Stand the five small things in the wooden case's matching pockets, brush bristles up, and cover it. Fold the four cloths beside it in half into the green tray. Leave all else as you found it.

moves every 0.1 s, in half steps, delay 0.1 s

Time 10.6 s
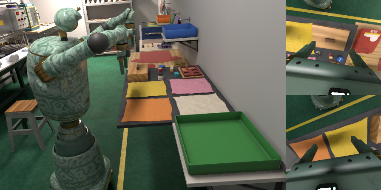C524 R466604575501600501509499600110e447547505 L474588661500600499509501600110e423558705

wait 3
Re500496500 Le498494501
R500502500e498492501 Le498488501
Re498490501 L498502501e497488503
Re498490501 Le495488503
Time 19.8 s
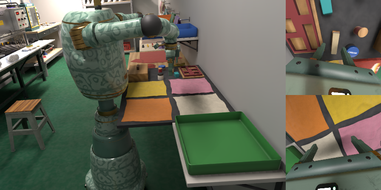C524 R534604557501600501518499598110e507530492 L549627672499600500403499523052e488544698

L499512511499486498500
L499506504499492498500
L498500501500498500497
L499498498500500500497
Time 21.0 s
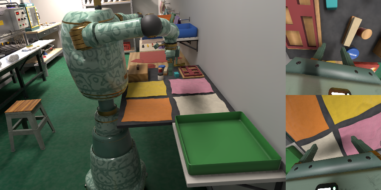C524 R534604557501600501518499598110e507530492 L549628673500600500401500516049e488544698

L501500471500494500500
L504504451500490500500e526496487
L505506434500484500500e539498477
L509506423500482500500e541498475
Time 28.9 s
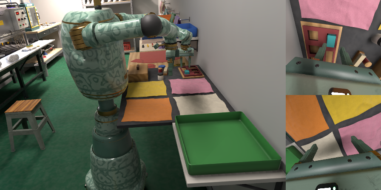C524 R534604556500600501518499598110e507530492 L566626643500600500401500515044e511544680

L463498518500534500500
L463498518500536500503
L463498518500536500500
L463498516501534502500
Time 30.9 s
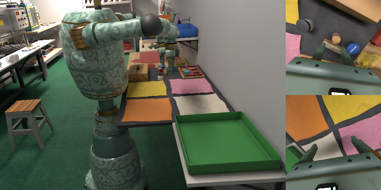C524 R534604557501600501518499598110e507530492 L527625661501600500493500600050e474543703

L483514505501522502500
L490510503500514500500
L496506501500508500500
hold
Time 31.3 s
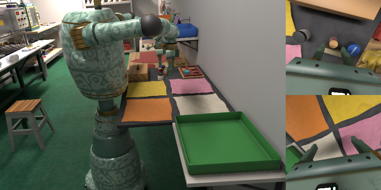C524 R534604557501600501518499598110e507530492 L524627662500600500506499600050e473543703

hold
hold
L498504501
L498512501
L498522499
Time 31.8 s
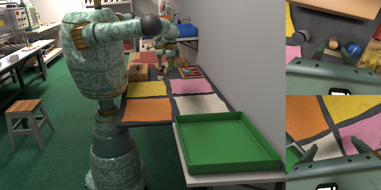C524 R534604557501600501518499598110e507530492 L524629662500600500506500600050e474543703

L500530500
L500534500
L498534501
L498524501
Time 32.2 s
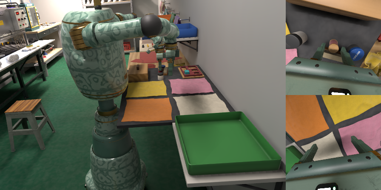C524 R534604557501600501518499598110e507530492 L524636662500600501506499600050e477545702

L498514501
L500506500
hold
hold
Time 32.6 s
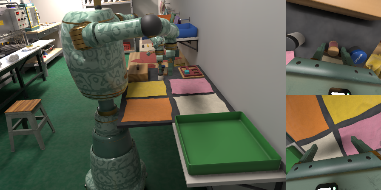C524 R534604557501600501518499598110e507530492 L524638662500600501506499600050e478545702

L498500501500500500496
hold
L500498500500500500496
L499498498
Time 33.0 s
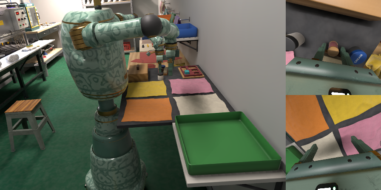C524 R534604557501600501518499598110e507530492 L524638662500600501506499600042e478545702

L499498498500500500496
L498500501
L498500501500500500496
hold
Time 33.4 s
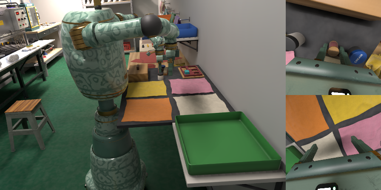C524 R534604557501600501518499598110e507530492 L524638662500600501506499600034e478545702

L500498500500500500496
hold
L500500500499500498496
hold
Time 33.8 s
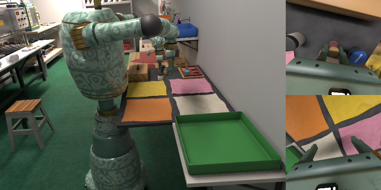C524 R534604557501600501518499598110e507530492 L524638662500600500506500600031e478545702

hold
hold
L499490498
L499478498
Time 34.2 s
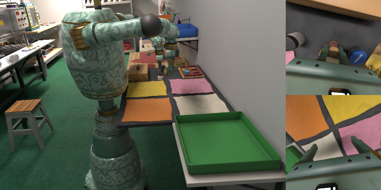C524 R534604557501600501518499598110e507530492 L524637662501600500506500600031e477545702

L498462501
L500450500500500500506
L506448498
L517452493
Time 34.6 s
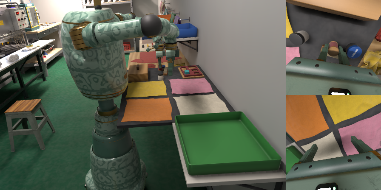C524 R534604557501600501518499598110e507530492 L524628662501600500506500600031e473543703

L539466483501498502500
L562480475
L575492470500498500500e575498472
L582498468500496500500
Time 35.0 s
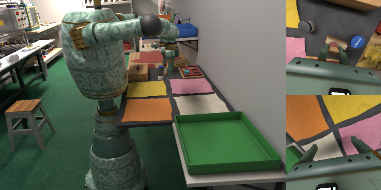C524 R534604557501600500518499598110e507530492 L536623657499600500505500600031e484543699

L584498467499496498500
L582500466
L584500467499498498500
L586500467502496499500
